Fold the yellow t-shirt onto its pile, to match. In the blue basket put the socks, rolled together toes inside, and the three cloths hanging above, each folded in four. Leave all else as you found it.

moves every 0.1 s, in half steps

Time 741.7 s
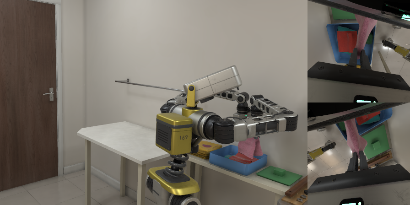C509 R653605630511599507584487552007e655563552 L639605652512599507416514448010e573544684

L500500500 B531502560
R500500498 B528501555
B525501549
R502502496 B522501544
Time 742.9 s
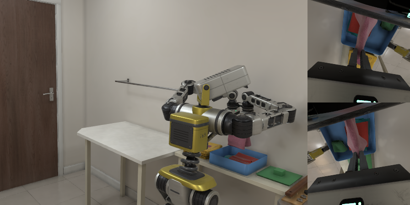C509 R651605667509599510569487571007e675563597 L633605684510599510432514428010e559544700

hold
R500500500500500500500 L500500500
hold
hold
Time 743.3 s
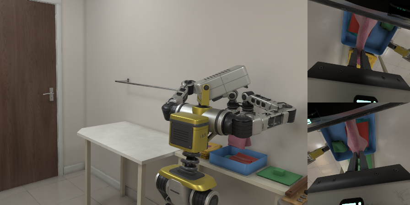C509 R651605667509599510569487571007e675563596 L633605684509599510432514428010e559544700

hold
hold
hold
R512502497504502494508 L514500499504502494507
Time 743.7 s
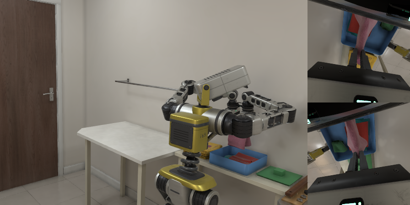C509 R651605667509599510569486571008e675563596 L633605684510599511432515428010e559544700

R527504492509504489505 L528502496509504489504
R537506489515504483500 L542508495515506485504
R543510491520506479504 L548512498519506481504
R542516495520508477500 L548516502522508478500
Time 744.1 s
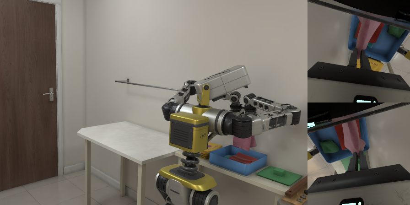C509 R659607665522595521569469566007e678563590 L642607684522595521431531434010e563544698

R538520501520508477500 L542520505522508478500
R529524508520506477500 L533524512522506478500
R525530512520504477500 L527528518520504475500e504502498
R523536516520502475500 L523536520520502475500
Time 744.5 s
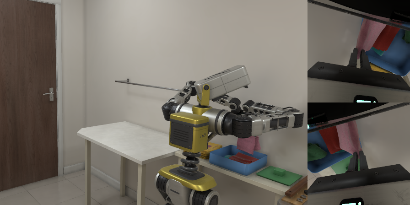C509 R666612667538586534564449557007e680566586 L649612686538586534436551443010e565545697

R521540518520500477500 L519540517520500477500
R515538513517500481500 L513538513517500483500
R511528509511500487500 L509528509511500487500
R506514504 L504514506
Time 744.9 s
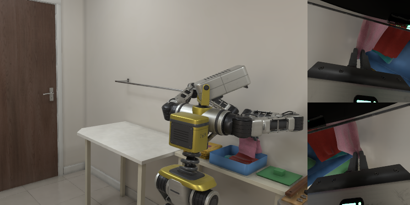C509 R669619670548577542558436551007e680571586 L652619689548577542442564449010e568548697

R502504502502500498500 L500506504
hold
hold
hold
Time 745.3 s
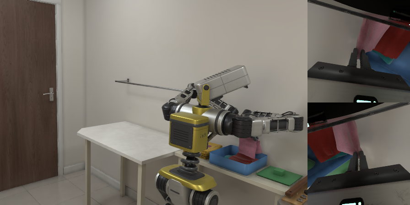C509 R669619670548577543558436551007e680572586 L652620689548577542443564449010e568549698

hold
hold
hold
hold
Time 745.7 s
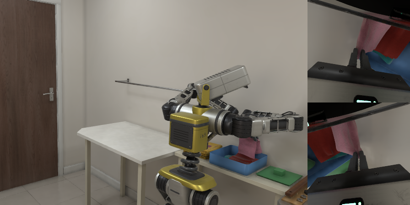C509 R669619670548577543558436551007e680572586 L652620689548577542443564449010e568549698

hold
hold
hold
R496508496500498498500 L494506496502498500500
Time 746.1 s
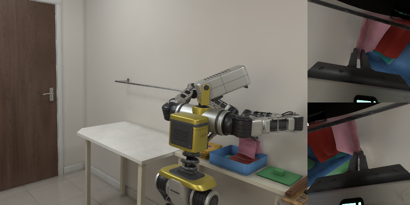C509 R669620670548577543557436551007e680572586 L652620689548577542443564449010e568549698

R494514494500496498500 L492514493502496498500
R500516496504494494500 L496516498506494496500
R510512505509494491500 L502512502509494493500
R517508513513492487500e505504490 L509506509513492487500
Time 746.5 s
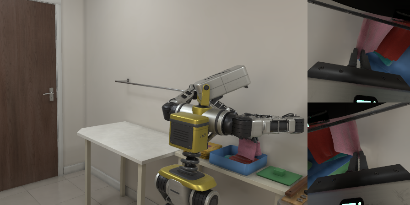C509 R669623670549573548552431550007e681574584 L652622688549573548448569450010e570550697

R521504518513492485500 L515504513515490485500
R523502520515490485500 L517504515515490485500
R523502518515490485500 L515502513515492485500
R517502513513494489500 L511502511513494489500e519508487
